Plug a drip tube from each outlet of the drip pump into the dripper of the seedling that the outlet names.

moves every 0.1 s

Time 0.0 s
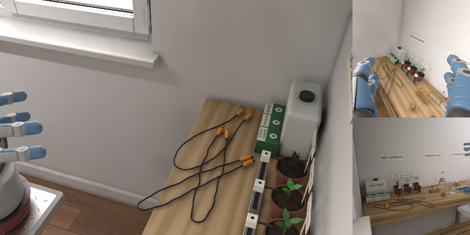C540 R444590353588513546548475416126t518426647i518574647m482574647r482426647e391532404

hold
B505500500
B518500500
B535500500
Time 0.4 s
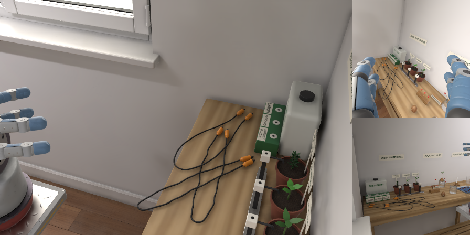C540 R445590355588513546548475416126t518426647i518574647m482574647r482426647e392531407

B547500500
B550500500
B543500500
B529500500
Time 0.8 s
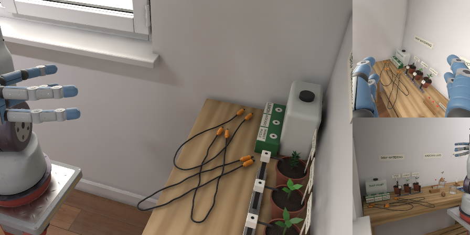C540 R452590376588514546548475416126t518426647i518574647m482574647r482426647e398532426

B512500500
hold
hold
hold
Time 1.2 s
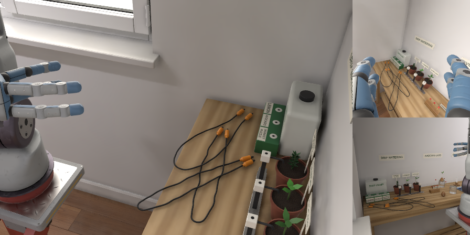C540 R453590377588514546548475416126t518426647i518574647m482574647r482426647e399532428

hold
hold
R502504500498498502500t500502500i500498500m500498500r500502500
R505510500496495504500t500505500i500495500m500495500r500505500
R510518500493491506500t500508500i500492500m500492500r500508500
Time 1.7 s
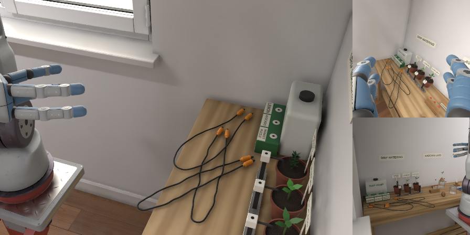C540 R453591377586516548550474417126t518427647i518572647m482572647r482428647e398531427

R514525500490487509500t500510500i500490500m500490500r500510500
R518534499485482511500t500510500i500490500m500490500r500510500
R521540499481478512500t500508500i500489500m500489500r500511500
R523542499478475510500t500506500i500489500m500489500r500511500
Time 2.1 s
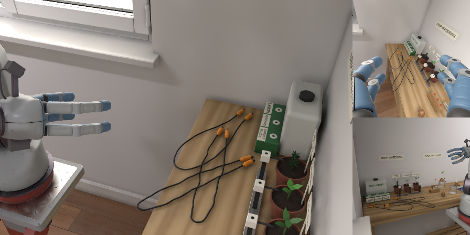C540 R459604378571536561570469436105t518440647i518560647m482560647r482440647e397530415

R524542500477474508500t500505500i500489500m500489500r500511500
R526541499476473506500t500506500i500489500m500489500r500511500
R528539500476473504500t500507500i500489500m500489500r500511500
R531536500476472502500t500508500i500489500m500489500r500511500
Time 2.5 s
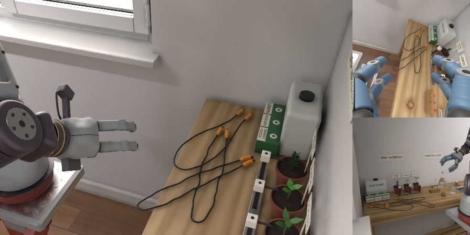C540 R469622378540564566591463481084t518447647i518547647m482547647r482453647e403530402

R533534501477472500500t500508500i500489500m500489500r500511500
R537531503478472498500t500508500i500489500m500489500r500511500
R539529506479472496500t500509500i500488500m500488500r500512500
R542527509479471495500t500509500i500488500m500488500r500512500
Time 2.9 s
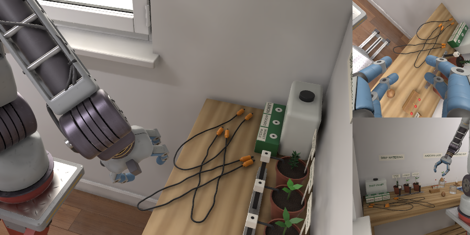C540 R485639379514585550586464537058t518459647i518532647m482532647r482468647e415532395

R544524511480471494500t500509500i500488500m500488500r500512500
R546522516482472492500t500510500i500492500m500492500r500508500
R546520520483472491500t500511500i500494500m500494500r500506500
R546518525484472491500t500511499i500495499m500495499r500505499
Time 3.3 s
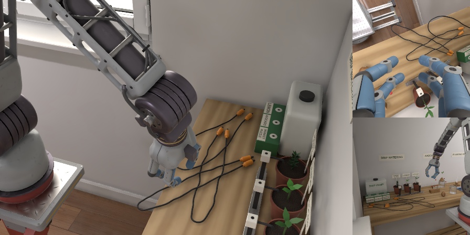C540 R503649385506595529557473578034t518471647i518521647m482521647r482479647e428535395

R546516528486473491500t500511499
R545514533487473490500t500506500
R543512537488473489500t500504500i500499500r500501500
R541511541489474489500t500505498i500491497m500491497r500509497
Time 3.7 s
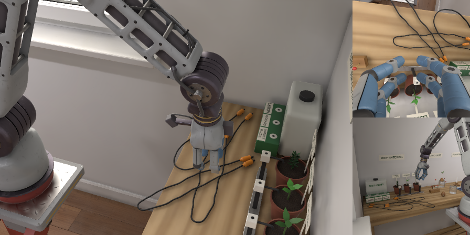C540 R523655398511598513517485597021t518481647i518518646m482518646r482482646e440538401

R540510544490475490500t500501500i500500501m500500501r500500501
R537509548491476490500i500502501m500502501r500498501
R533508550492477490500t500499501
R528506549493478490500i500502500r500498500
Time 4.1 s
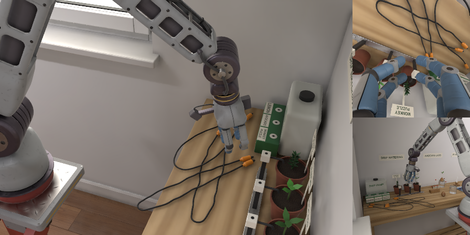C540 R537659415520598506485497599018t518482646i518516647m482516647r482484647e449542410

R524505546494480491500
R519504540496484492500
R514504532497487494500
R508501522498491496500
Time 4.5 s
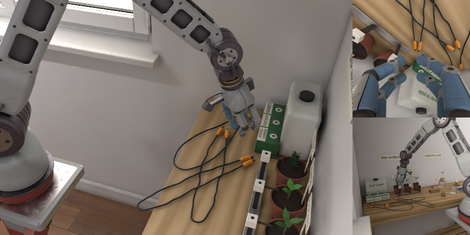C540 R546661433530595505459508591019t518483646i518517646m482518647r482483646e453545418

R505501514499495497500
R502501506
hold
hold
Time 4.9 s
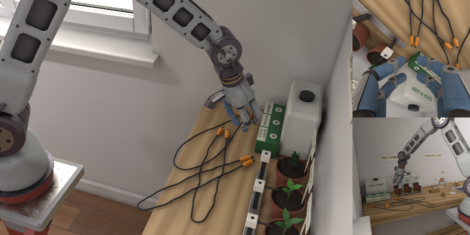C540 R548661439533594506453511588019t518483646i518517646m482518647r482483646e454546419

R500500500
R500500500500499500500
R500504500500500501500
R501510499499501502500
R501520498496501504500
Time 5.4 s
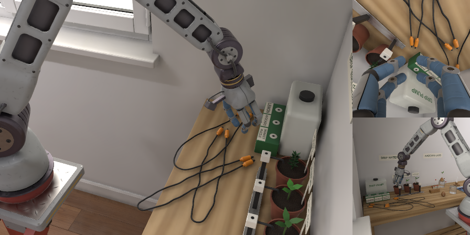C540 R548663438532594506453511588019t518483646i518517646m482518647r482483646e455546419

R501529498494501507500
R502536498492502510500
R502538497491502512500
R502538498490501512500
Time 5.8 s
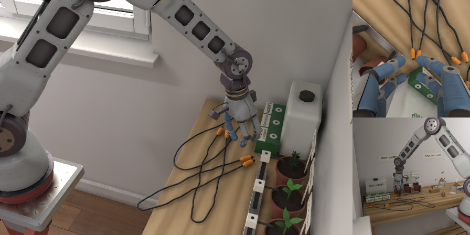C540 R549675437521598496454514588019t518483646i518517646m482518647r482483646e466555423

R501537498490501512500
R501535498491501510500
R502532497493501508500
R502528498496501505500
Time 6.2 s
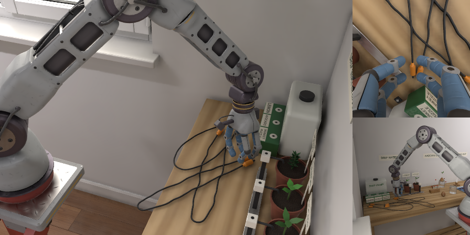C540 R549692436504598481452518586019t518483646i518517646m482518647r482483646e478568429

R501524498498501503500
R500517499503500503500
R499512500510500506500
R499510500512500507500m500507503
